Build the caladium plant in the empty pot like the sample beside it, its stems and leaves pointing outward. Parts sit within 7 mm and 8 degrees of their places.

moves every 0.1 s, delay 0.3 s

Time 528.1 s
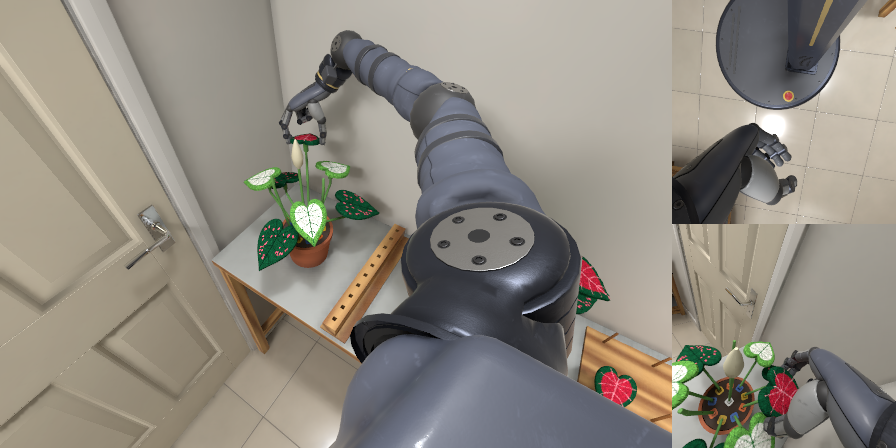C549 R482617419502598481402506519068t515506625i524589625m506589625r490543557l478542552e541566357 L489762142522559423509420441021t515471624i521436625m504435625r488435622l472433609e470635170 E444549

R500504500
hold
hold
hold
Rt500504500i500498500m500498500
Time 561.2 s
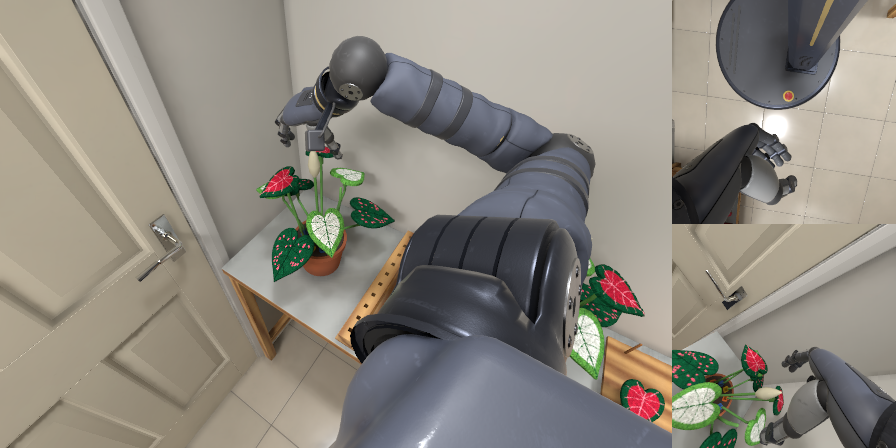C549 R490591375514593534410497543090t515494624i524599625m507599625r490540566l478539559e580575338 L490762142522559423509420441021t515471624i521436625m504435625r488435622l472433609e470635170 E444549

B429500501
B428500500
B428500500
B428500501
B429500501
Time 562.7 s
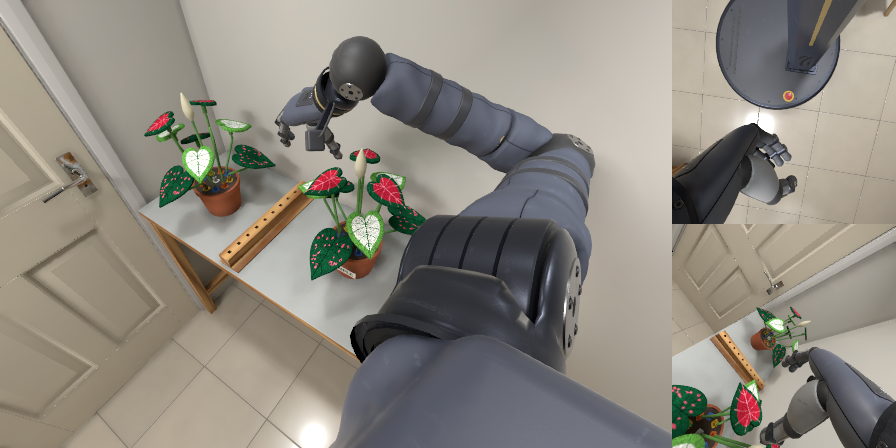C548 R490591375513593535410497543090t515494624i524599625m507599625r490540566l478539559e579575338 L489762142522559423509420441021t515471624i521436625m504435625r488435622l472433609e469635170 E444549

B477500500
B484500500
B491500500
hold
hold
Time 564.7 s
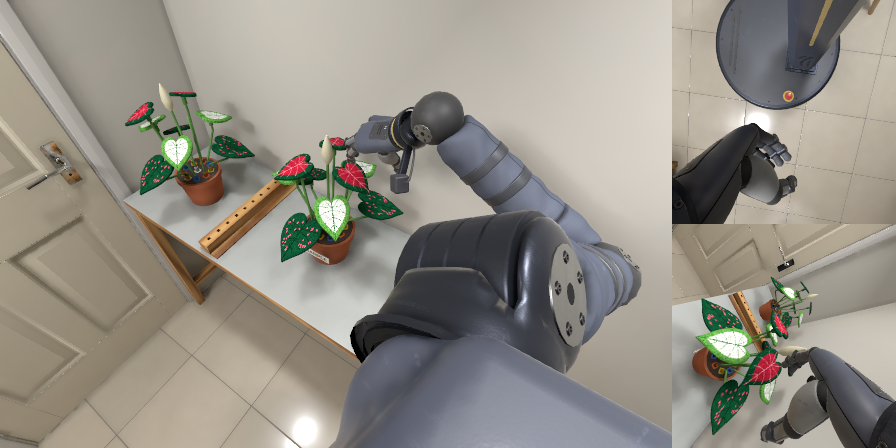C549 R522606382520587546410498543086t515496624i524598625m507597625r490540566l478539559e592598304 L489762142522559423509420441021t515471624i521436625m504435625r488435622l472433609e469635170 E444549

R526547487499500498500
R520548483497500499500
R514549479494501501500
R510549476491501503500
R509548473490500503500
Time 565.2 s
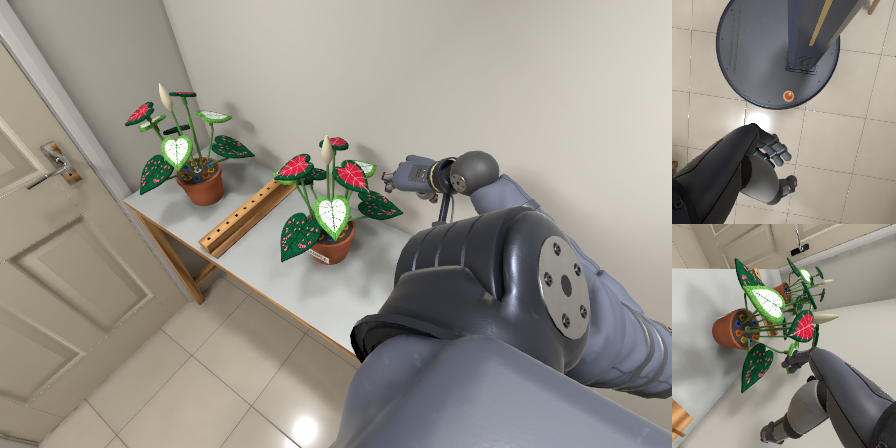C548 R546629380526582552410501543086t515496624i524598625m507597625r490540566l478539559e595603280 L489762142522559423509420441021t515471624i521436625m504435625r488435622l472433609e469635170 E444549

R509547473490500503500
R508547477491500502500e495504488
R507546483494500502500
R504539491497500501500
R502531497
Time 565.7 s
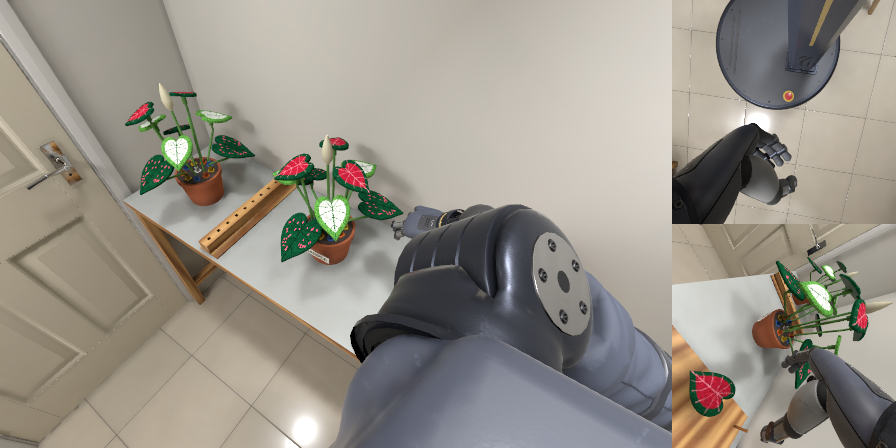C549 R552654368523589540410504544086t515496624i524598625m507597625r490540566l478539559e595603267 L489762142522559423509420441021t515471624i521436625m504435625r488435622l472433609e469635170 E444549

R500524499499500500500
R500518500
R500509500
hold
hold
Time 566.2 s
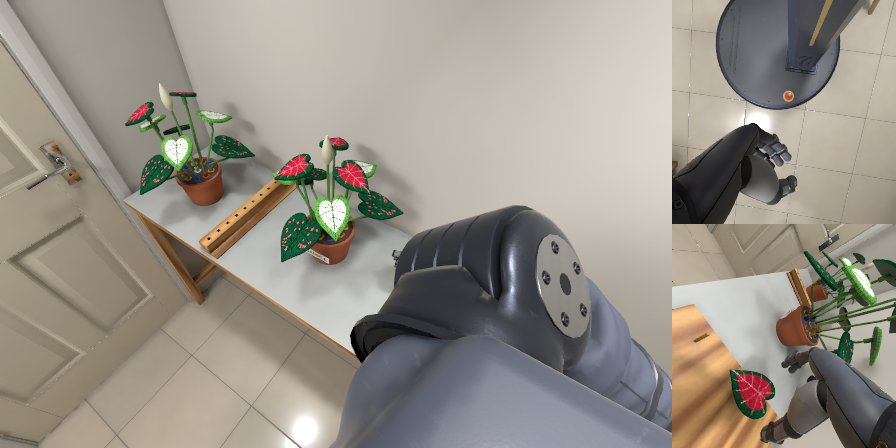C549 R554675361521592533410505544086t515496624i524598625m507597625r490540566l478539559e591607266 L489762142522559423509420441021t515471624i521436625m504435625r488435622l472433609e470635170 E444549

R500505500
R501512500500501500500
R501515501
R501515501
R501513501
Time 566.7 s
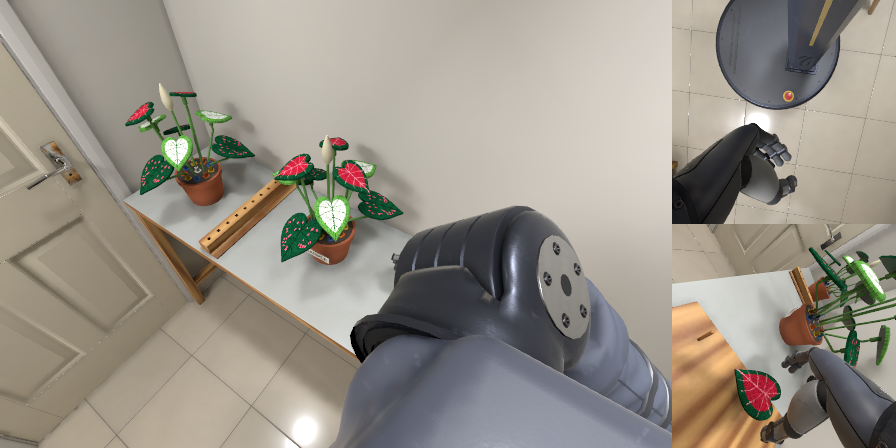C548 R554680361521592533410505544086t515496624i524598625m507597625r490540566l478539559e591608267 L489762142522559423509420441021t515471624i521436625m504435625r488435622l472433609e470635170 E444549

R501511501
R501509501
R501508502
R501507502
R500506501
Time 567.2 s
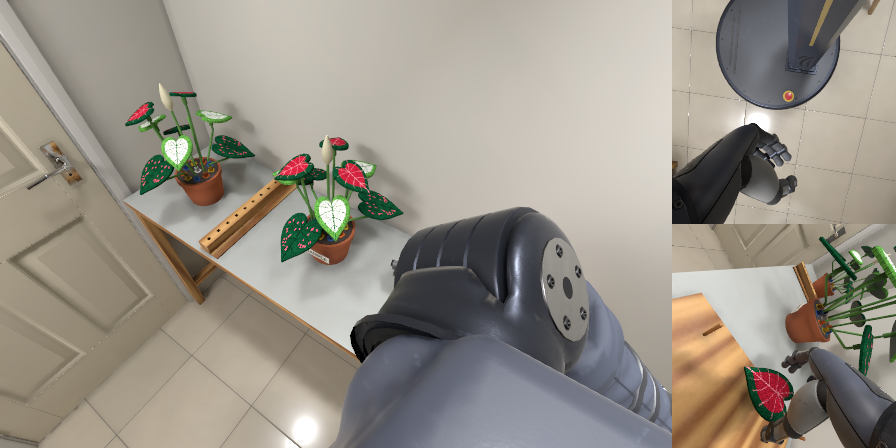C549 R555687362522592532411505544086t515496624i524598625m507597625r490540566l478539559e589610268 L489762142522559423509420441021t515471624i521436625m504435625r488435622l472433609e470635170 E444549

hold
R500501500
hold
hold
Rt500504500i500495500m500495500
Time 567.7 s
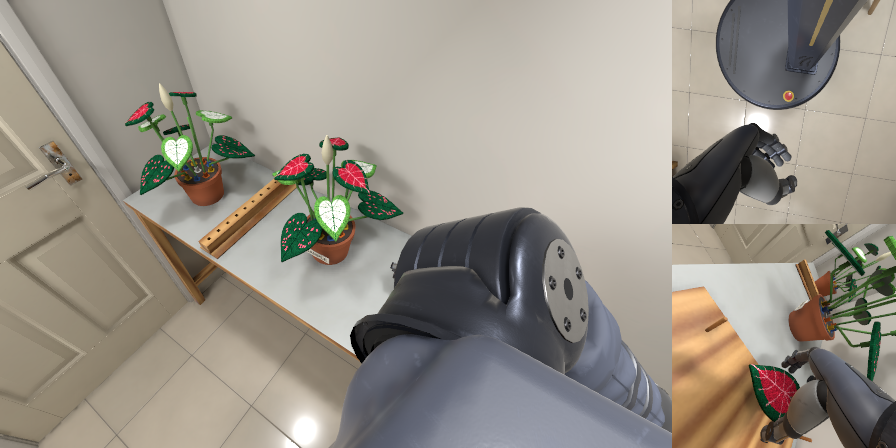C549 R555691362522592532411505544086t515496624i524598625m507597625r490540566l478539559e588611270 L489762142522559423509420441021t515471624i521436625m504435625r488435622l472433609e470635170 E444549

Rt500505500i500494500
Rm500495500
Rt500504500i500494500m500495500
Rt500504500i500494500m500495500
Rt500504500i500494500m500495500
Rt500504500i500499500m500500501
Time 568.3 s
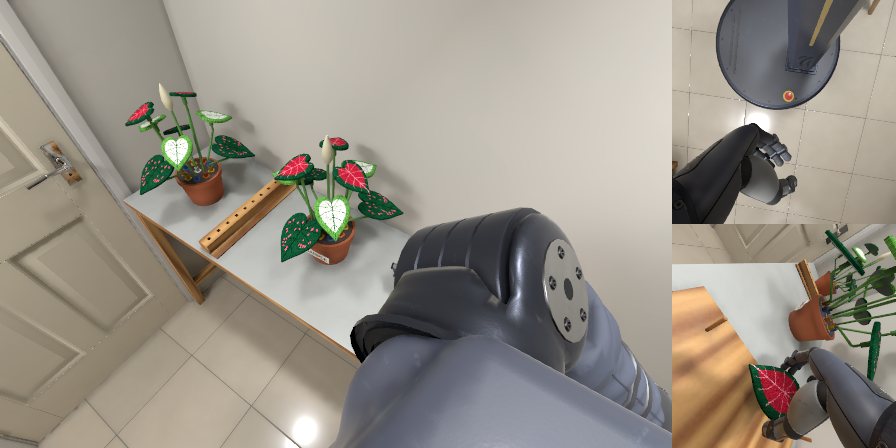C549 R555691363522592532411505544076t515501625i524592625m507592625r490540566l478539559e588611270 L489762142522559423509420441021t515471624i521436625m504435625r488435622l472433609e470635170 E444549

Rt500501500i500499500m500499500
Rt500505500i499496500m500497500r500500498l501500499
Rt500507500i499495500m500495499r500500497l501500497
Ri499494500
Rr500500497
Rm500495500r500500497l500500498
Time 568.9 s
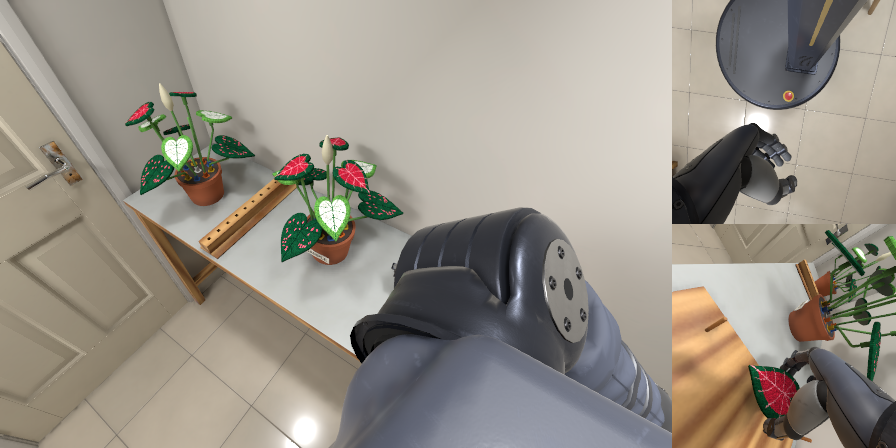C549 R555691363522592532411505544070t515504624i524588625m507589625r490540566l479539559e588611270 L489762142522559423509420441021t515471624i521436625m504435625r488435622l472433609e470635170 E444549

Rl500500498
Rr500500497l500501498
R501499500
R501494500r500501498l500501498
R501489500e500499495
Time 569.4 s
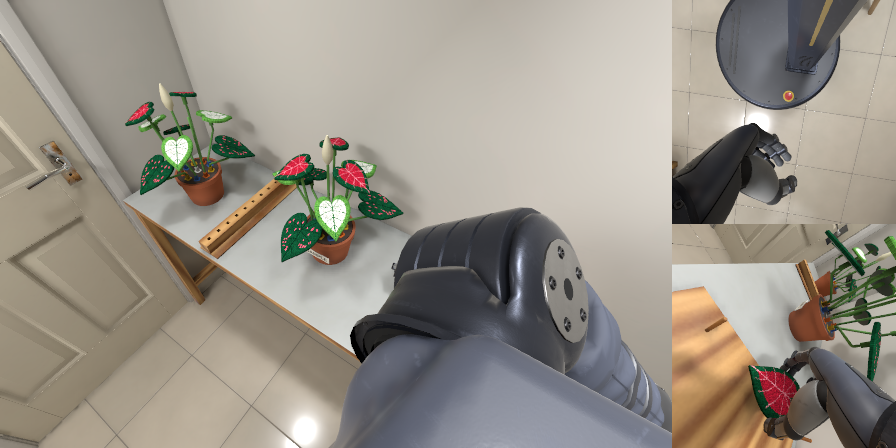C549 R555691363522592532411505544068t515505624i524587625m507588625r490540561l479539555e588611270 L489762142522559423509420441021t515471624i521436625m504435625r488435622l472433609e470635170 E444549

R501486499e501499494 Le499500499
R500484500r500501499l500501499e503496496
R500479499 Le499500499
R500473500
R499464502t500508500i500496500m500497499r499501499
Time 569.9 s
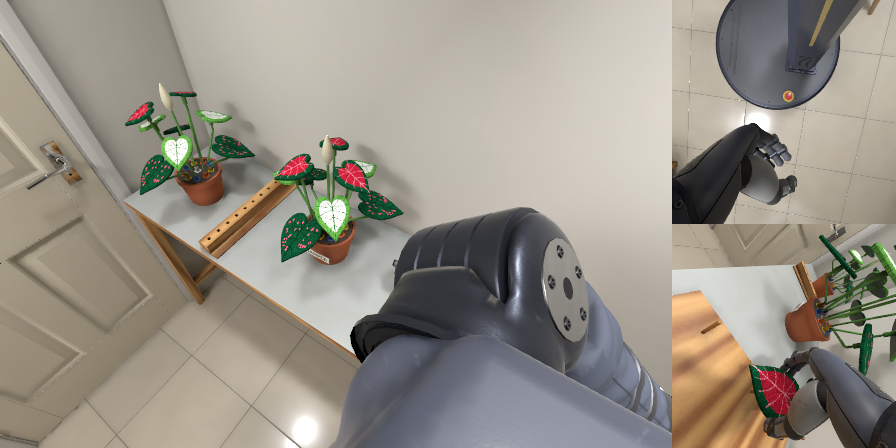C549 R555687362522592532410505544068t515505624i524587625m507588625r490541559l478541553e588610268 L490762142522559423509420441021t515471624i521436625m504435625r488435622l472433609e470635170 E444549

R498456505
R496452513
R493452522499501500500
R490455532498501501500
R488460539
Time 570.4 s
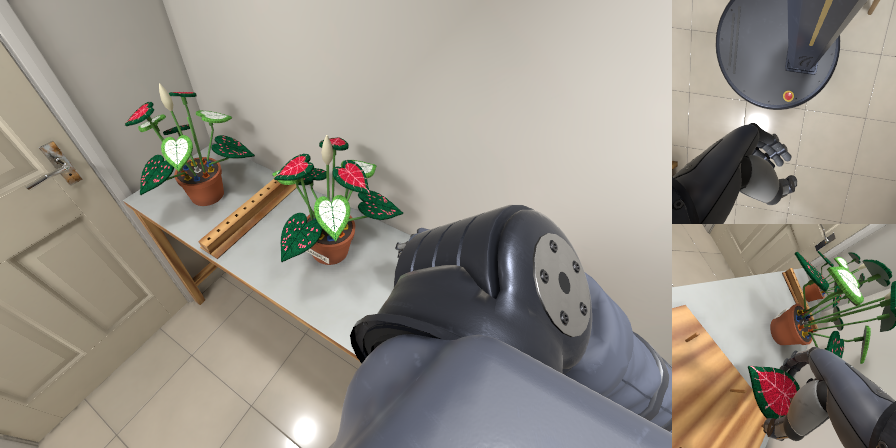C549 R555670363522592533411505544068t515504624i524587625m507588625r490542558l478542552e593605267 L489762142522559423509420441021t515471624i521436625m504435625r488435622l472433609e470635170 E444549

R486464543498501501500
R484466544497501501500
R482466543497501502500
R481464540497501503500
R480460534496501503500
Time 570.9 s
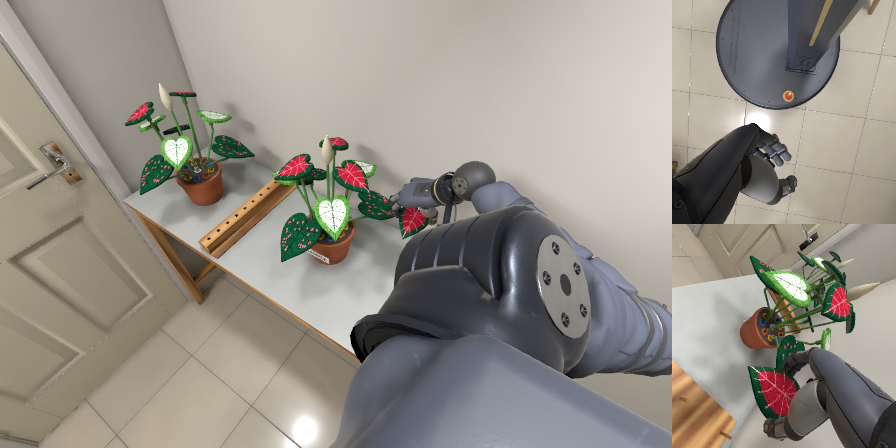C549 R549646381521593530411505545068t515504624i524587625m507588625r490542557l478542552e596600287 L489762142522559423509420441021t515471624i521436625m504435625r488435622l472433609e470635170 E444549

R480455527496502503500
R480451520497502504500
R480448514497501504500
R482447511498501503500
R483447511499500502500
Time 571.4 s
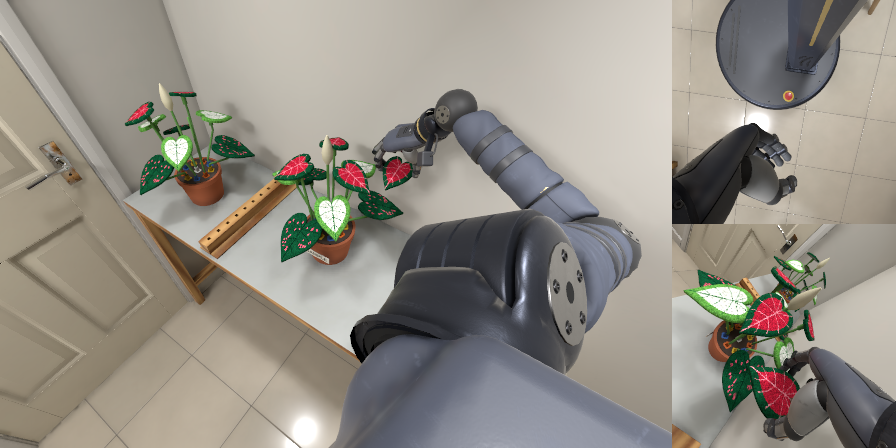C549 R539625400517596522412504547068t515504624i524587625m507588625r490542557l478542552e592592313 L489762142522559423509420441021t515471624i521436625m504435625r488435622l472433609e470635170 E444549

R484450512
R486454512500500501500
R491466509
R495477505
R498489502
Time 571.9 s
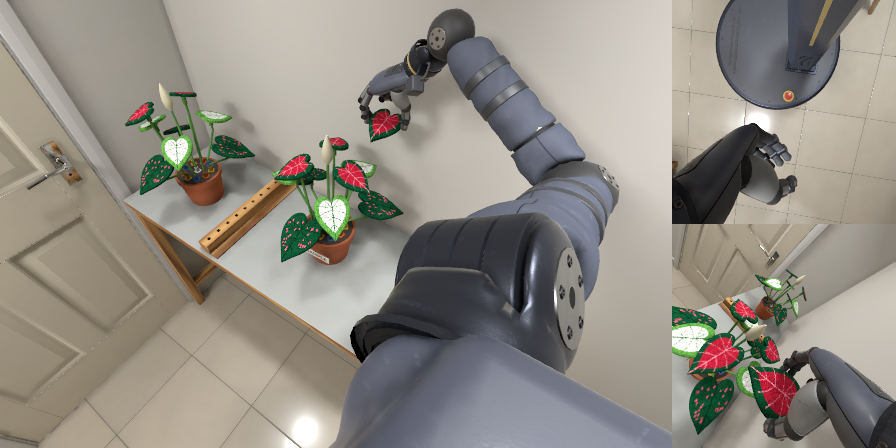C549 R529597407512597519412502548068t515504624i524587625m507588625r490542557l478542552e586580329 L489762142522559423509420441021t515471624i521436625m504435625r488435622l472433609e470635170 E444549

hold
hold
R500500500
R500500500
B502500500
B507500500
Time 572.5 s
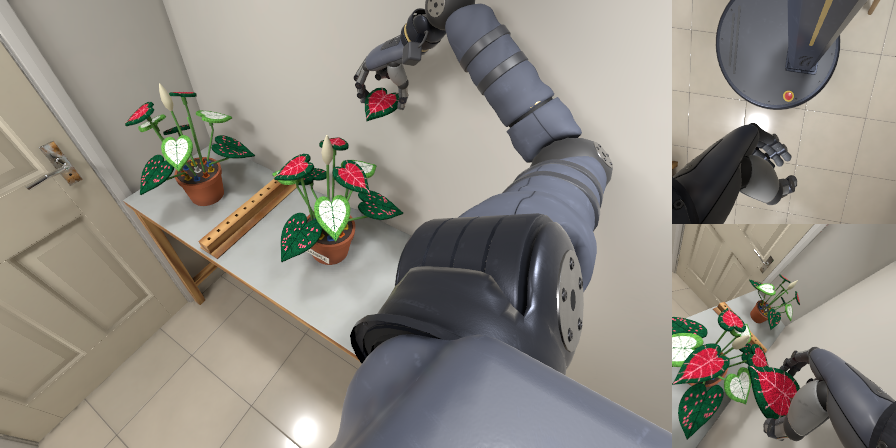C549 R526586410511598519412501548068t515504624i524587625m507588625r490542557l478542552e583574335 L489762142522559423509420441021t515471624i521436625m504435625r488435622l472433609e470635170 E444549

B515500500
B524500500
B532500500
B539500500
B545500500
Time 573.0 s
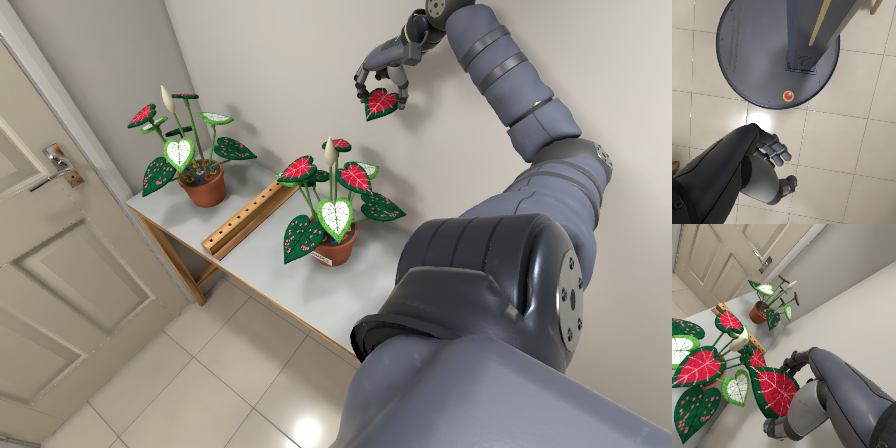C548 R526586410511598519412500548068t515504624i524587625m507588625r490542557l478542552e583575335 L489762143522560423509420441021t515471624i521436625m504435625r488435622l472433609e469635170 E444549

B551500500
Rt501508500m499496500 B557500500
B561500500
B565500500
B568500500
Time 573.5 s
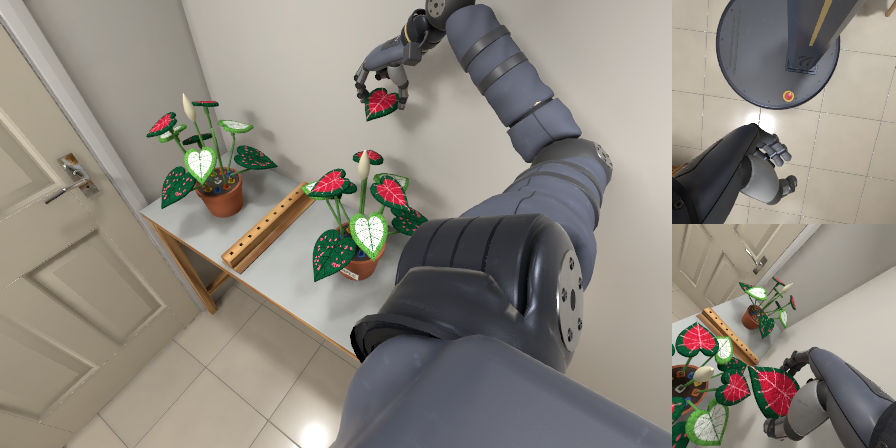C548 R526586410511598519412501548068t515504624i524587625m507588625r490542557l478542552e585574333 L489762142522559423509420441021t515471624i521436625m504435625r488435622l472433609e472635169 E444549

B570500500
B570500500
B570500500
B569500500
B568500500
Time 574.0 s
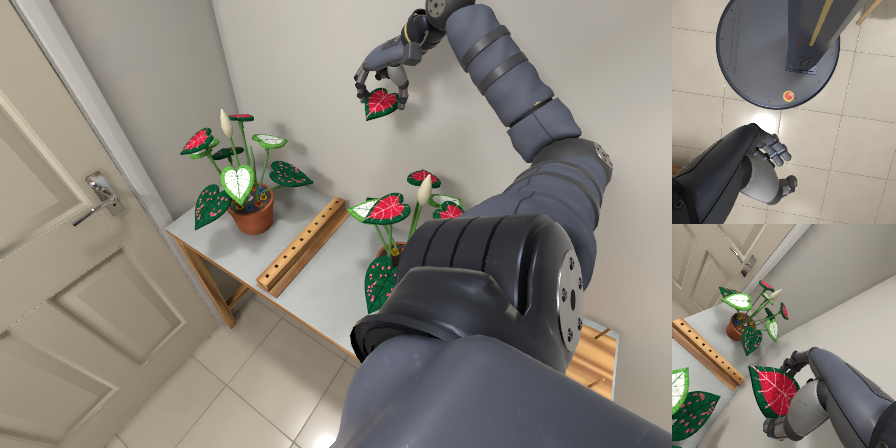C549 R526586410511598519412501548068t515504624i524587625m506588625r490542557l478542552e586574333 L489762142522559423509420441021t515471624i521436625m504435625r488435622l472433609e473635168 E444549

B565500500
B561500500
B556500500
B550500500
B544500499
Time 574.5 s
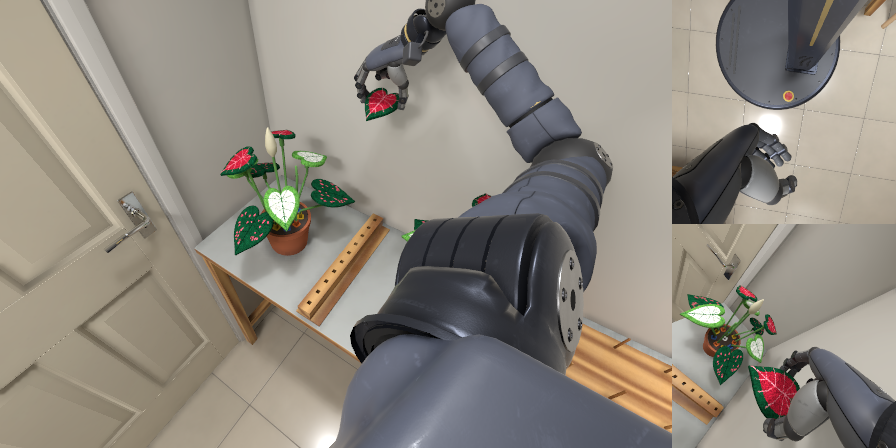C549 R526586410512598519412501548068t515504624i524587625m506588625r490542557l478542552e586574333 L490762142522559423509420441021t515471624i521436625m504435625r488435622l472433609e473635168 E444549

B537500499
B530500500
B523500500
Rt499508501m501497500 B515500500
B507500500
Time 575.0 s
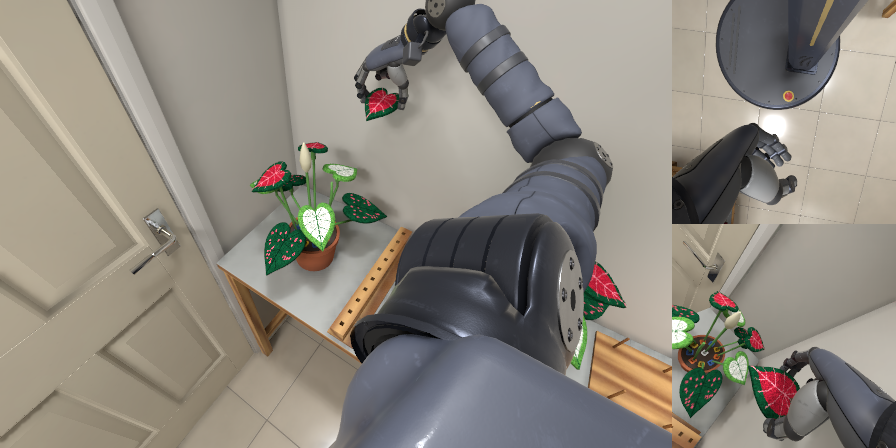C549 R526586410512598519412501548068t515504624i524587625m506588625r490542557l478542552e585574333 L490762142522559423509420441021t515471624i521436625m504435625r488435622l472433609e472635168 E444549

hold
hold
hold
hold
hold
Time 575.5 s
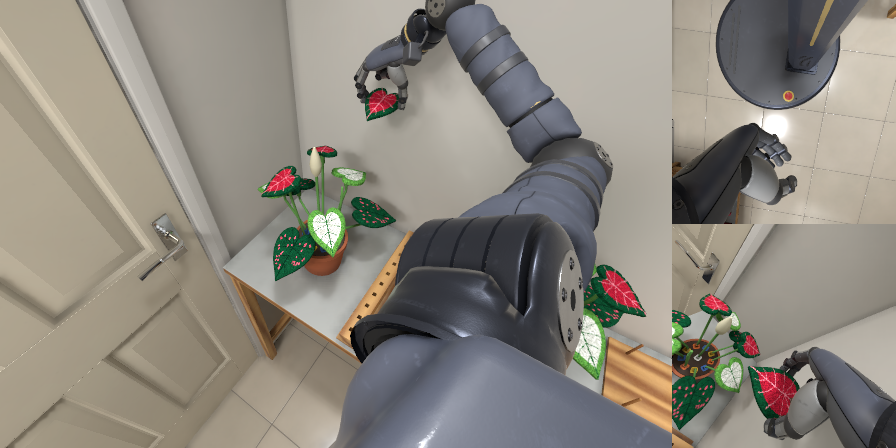C549 R526586410512598519412501548068t514504625i524587625m507588625r490542557l478542552e584574334 L490762142522559423509420441021t515471624i521436625m504435625r488435622l472433609e470635170 E444549

R496500499500495499500
R494501496501488499500t501508500
R488506491502481499500
R482512485502475499500
R477516480502471498500
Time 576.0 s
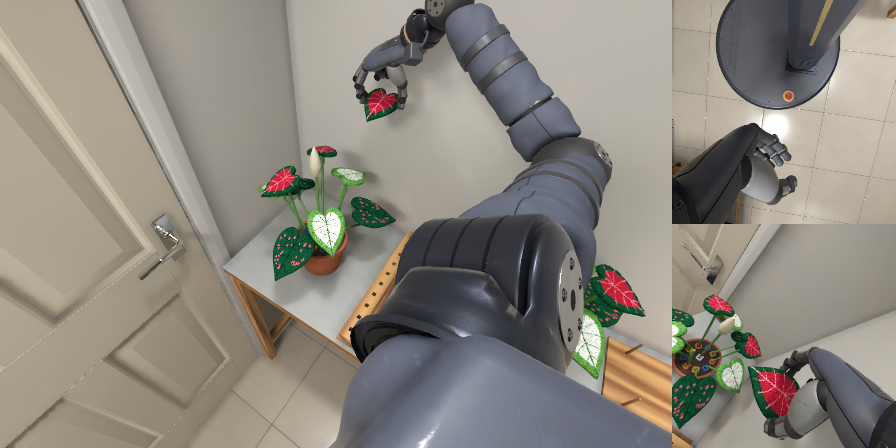C549 R525586410511597520410502543068t514504625i524587625m507588625r490542557l478542552e583574335 L490762142522559423509420441021t515471624i521436625m504435625r488435622l472433609e470635170 E444549

R474518477502470498500
R474517474502471499500
R477515473503471500500e500499500
R480512472503470500500
R483508473502470500500
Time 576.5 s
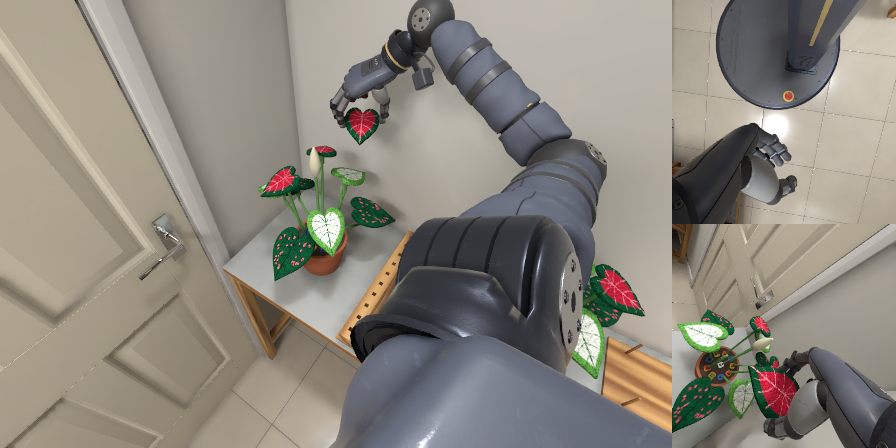C549 R513594400502596527400504495068t515504625i524587625m507588625r490542557l478542552e582575335 L489762142522559423509420441021t515471624i521436625m504435625r488435622l472433609e470635170 E444549

R487503475502470500500
R492499477502470501500
R499494481502471501500
R504494485502473501500t502508500
R505501491501478501500
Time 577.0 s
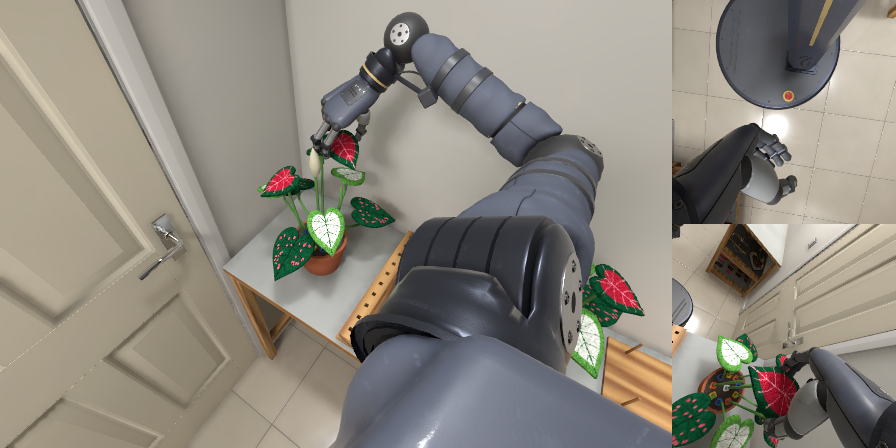C549 R503598386486594530418506442068t515504625i524587625m507588625r490542557l478542552e581574337 L489762142522559423509420441021t515471624i521436625m504435625r488435622l472433609e470635170 E444549

R505511496500485501500e500495501
R503516500500493501500 Le499500498
R501517501500498500500
R500511500
hold
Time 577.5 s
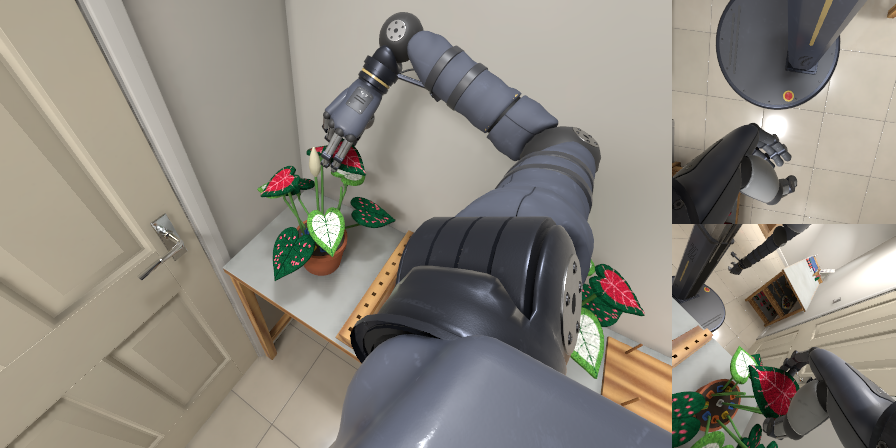C549 R505600380473593524447507415068t516504624i524587625m507588625r490542557l478542552e580572338 L489762142522559423509420441021t515471624i521436625m504435625r488435622l472433609e470635171 E444549

hold
Rt499508500
R500501500
R501507500501500500500
R503514500502499501500
R503517499502499501500
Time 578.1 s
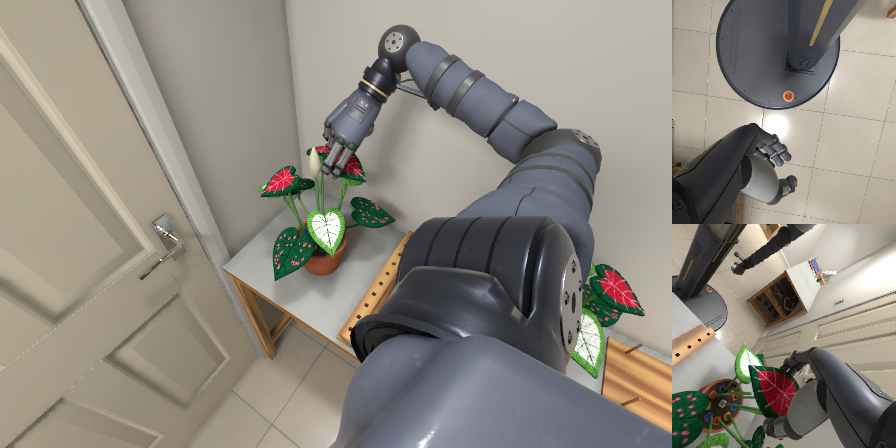C549 R505604380473593524448507415068t516504624i524587625m507588625r490542557l478542552e580573338 L489762142522559423509420441021t515471624i521436625m504435625r488435622l472433609e470635170 E444549

R502517499
R501515500501500501500
R501512501
R500507500
hold
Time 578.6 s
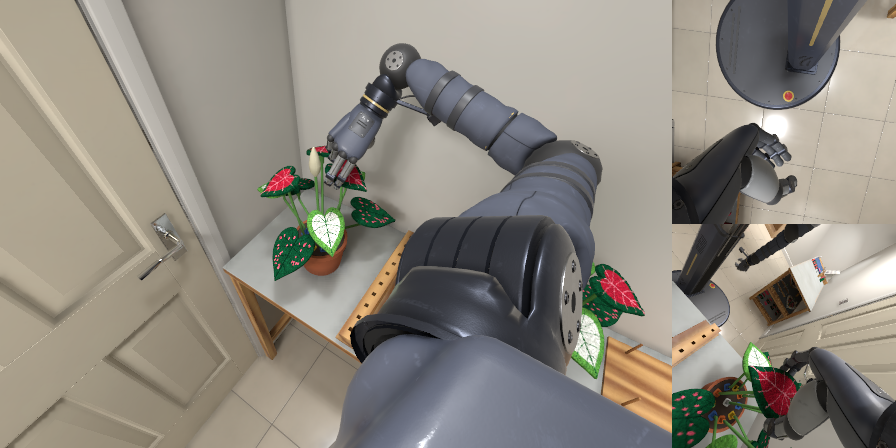C549 R506611381472592526448508415068t515504624i524587625m507588625r490542557l478542552e581576336 L489762142522559423509420441021t515471624i521436625m504435625r488435622l472433609e470635170 E444549

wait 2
R500501500
R500504500
R500505500
R500505500
R500504500
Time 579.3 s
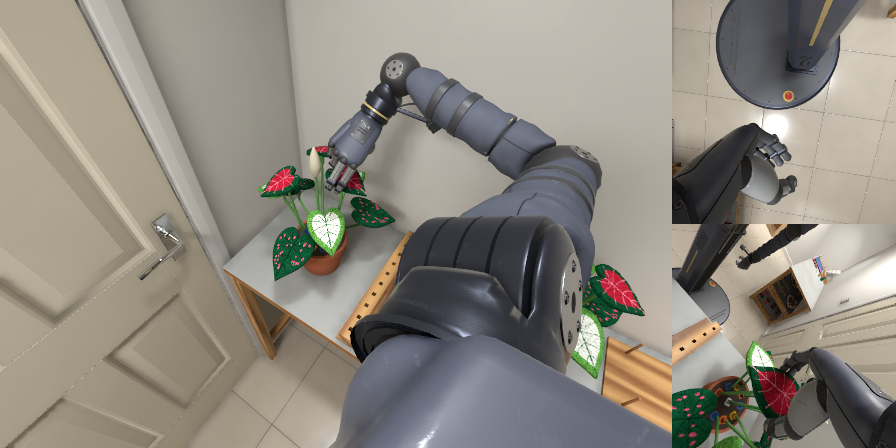C549 R506614381471592526448508415068t515504624i524587625m507588625r490542557l478542552e582577335 L489762142522559423509420441021t515471624i521436625m504435625r488435622l472433609e470635170 E444549

R500503500
hold
hold
hold
R500503499e501497500
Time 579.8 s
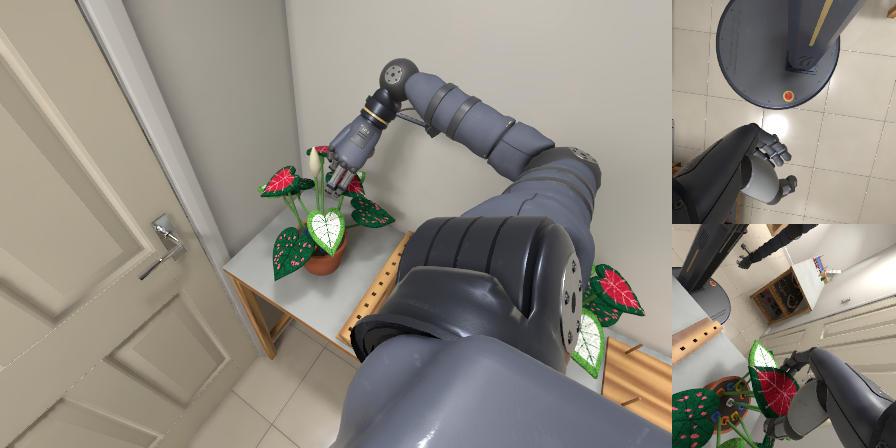C549 R506616381471592526448508415068t515504624i524587625m507588625r490542557l478542552e582578335 L489762142522559423509420441021t515471624i521436625m504435625r488435622l472433609e470635170 E444549

R500506499
R500507500
R500506500
R499505499
R499505499
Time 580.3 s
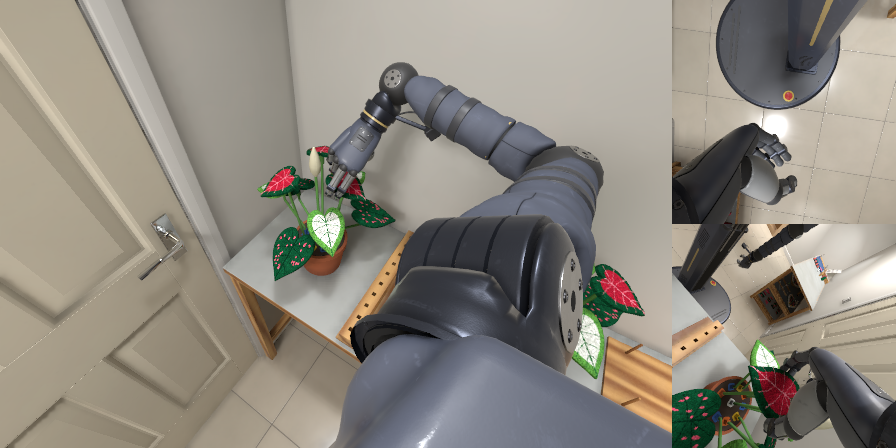C549 R506618381471592526448508415068t515504624i524587625m507588625r490542557l478542552e582577335 L489762142522559423509420441021t515471624i521436625m504435625r488435622l472433609e470635170 E444549

hold
hold
hold
Rt501504500i500498500m500498500
R500500500t499500500i500499500m500499500
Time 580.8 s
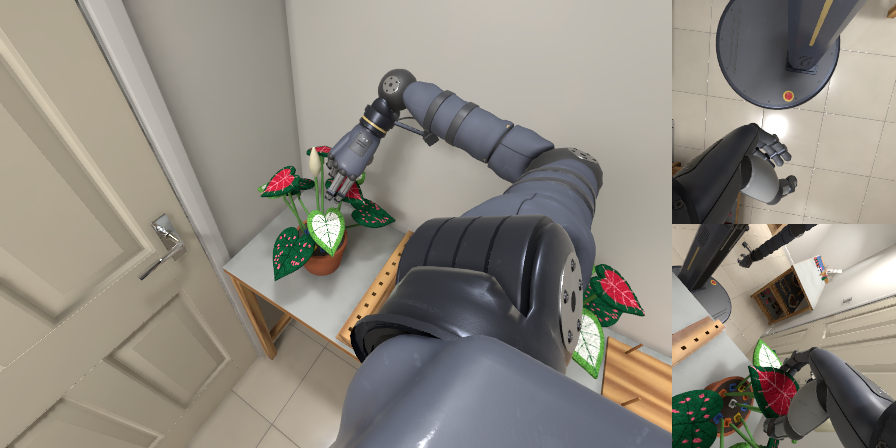C549 R506621380471592526448508415068t515504624i524587625m507588625r490542557l478542552e582578334 L489762142522559423509420441021t515471624i521436625m504435625r488435622l472433609e470635170 E444549

Rt500499500i500502500m500502500
Rt500497500i500503500m500503500
Rt500497500i500504500m500505500
Rt500493500i500509500m500508500r500500502l500500502
Rt500493500i500509500m500508500r500500503l501498503
Rr500500504l500499502
Rr500500504l501498503
Rr500500502l501498503
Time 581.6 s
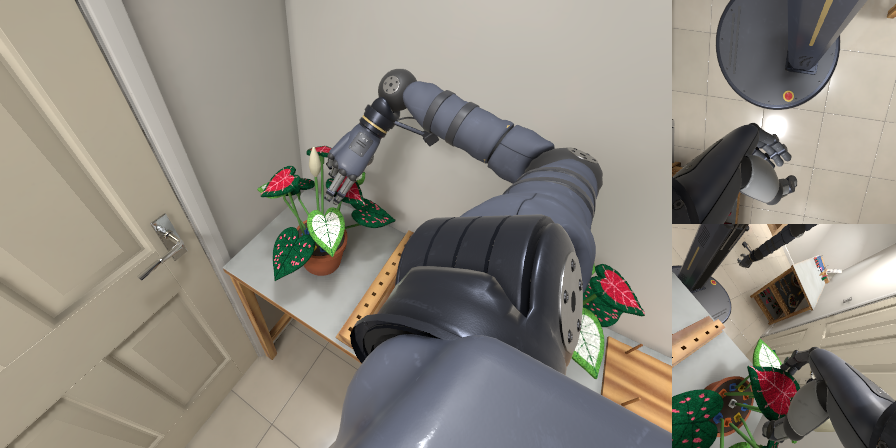C549 R506621380471592526448508415079t515499624i524592625m507594625r490542558l478542553e582578334 L489762142522559423509420441021t515471624i521436625m504435625r488435622l472433609e470635170 E444549

Rr500500502
Rr500500502l500500502
hold
Rl500500501
Rr500499501l500500501
R501496499t500494499i499505500m500507500
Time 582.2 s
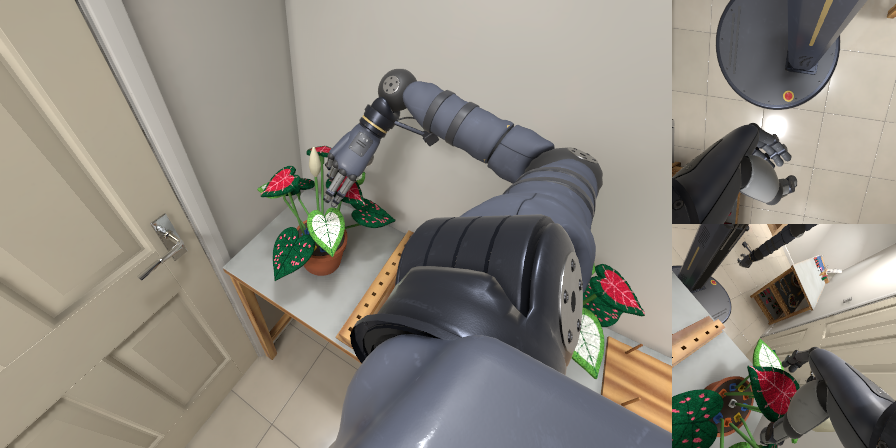C549 R506621380471592526448508415090t515494624i524599625m507599625r490542564l479539558e582578334 L489762142522559423509420441021t515471624i521436625m504435625r488435622l472433609e470635170 E444549

R503490497
R504481496i500505499r500499501
R504472496
R503463497
R501454499
R498450498500503499500e497486509
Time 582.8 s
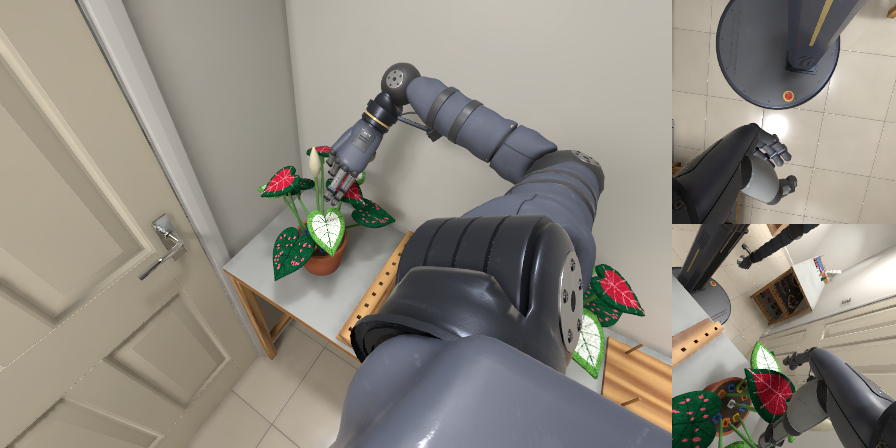C549 R506618380471592526448508415096t515489623i523604625m507605625r490541565l478539559e583579333 L489762142522559423509420441021t515471624i521436625m504435625r488435622l472433609e470635170 E444549

R495449495500510499500e498488507
R493456490500517500500e500496502 Le500500501
R490467487500524500500
R490479486500527500500
R491486487500526501500
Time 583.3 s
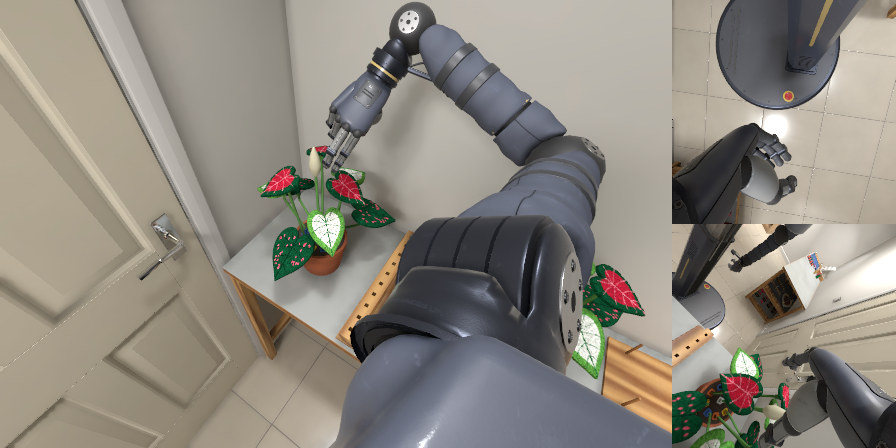C549 R507592378474592528443509418096t515488623i524602625m507606625r490540566l478539559e581574336 L489761142522559423509420441021t515471624i521436625m504435625r488435622l472433609e469635169 E444549

R492490489500522501500
R493493492500516500500
R496496495500509500500
hold
hold
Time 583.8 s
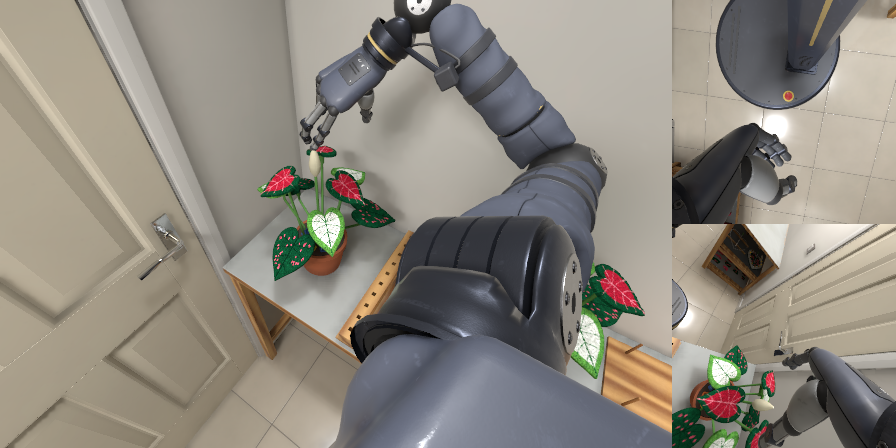C549 R502580372488592537413508451096t515488623i524602625m507606625r490540566l478539559e582576335 L489762142522559423509420441021t515471624i521436625m504435625r488435622l472433609e470635170 E444549

hold
hold
hold
hold
hold
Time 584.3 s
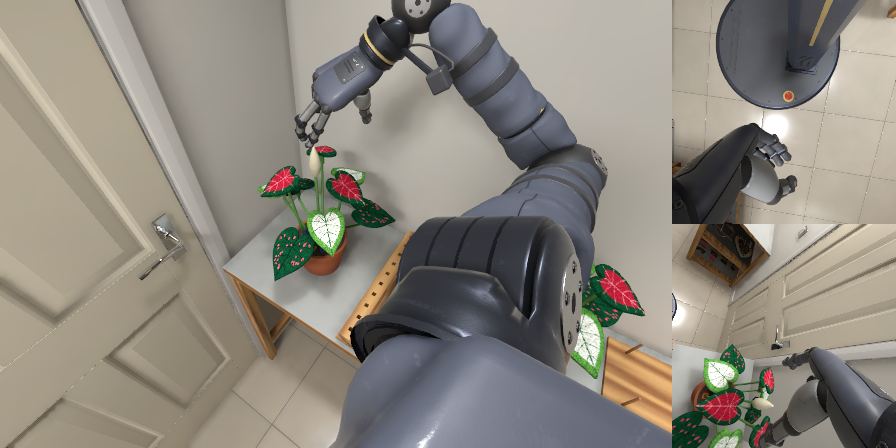C549 R502579370491592538409508459096t515488623i524602625m507606625r490540566l478539559e582576334 L489762142522559423509420441021t515471624i521436625m504435625r488435622l472433609e470635170 E444549

hold
hold
hold
hold
hold
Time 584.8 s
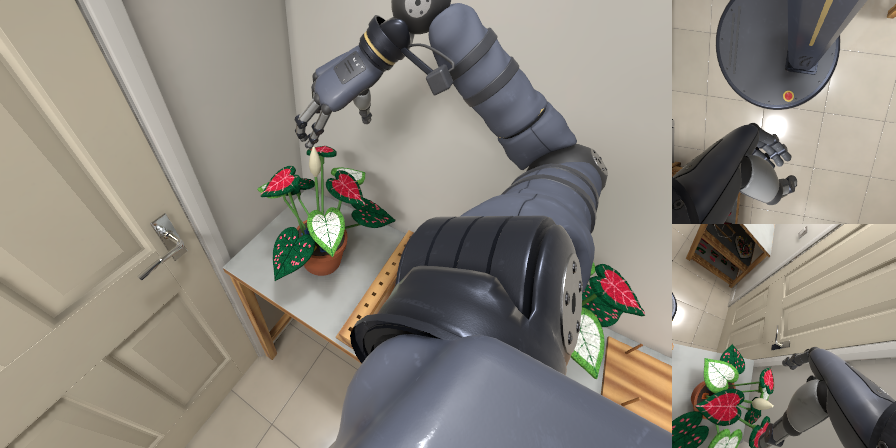C549 R502579370491592538409508458096t515488623i524602625m507606625r490540566l478539559e583576335 L489762142522559423509420441021t515471624i521436625m504435625r488435622l472433609e470635170 E444549

hold
hold
hold
hold
hold
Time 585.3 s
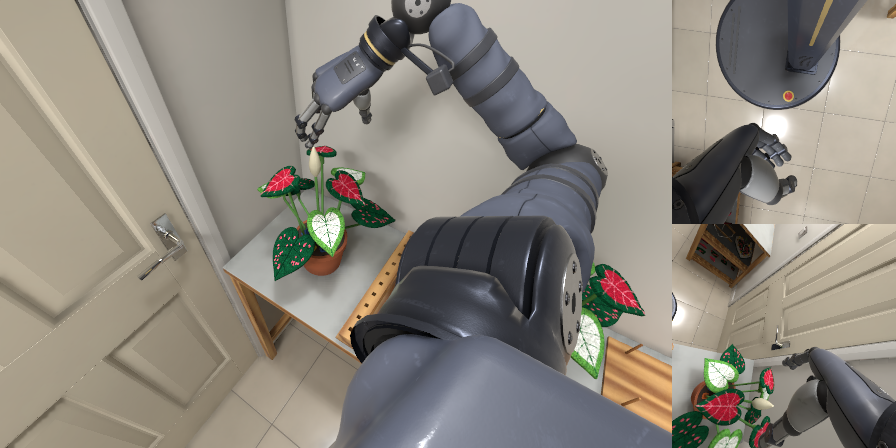C549 R502579370491592538409508458096t515488623i524602625m507606625r490540566l478539559e582576334 L489762142522559423509420441021t515471624i521436625m504435625r488435622l472433609e470635170 E444549

done
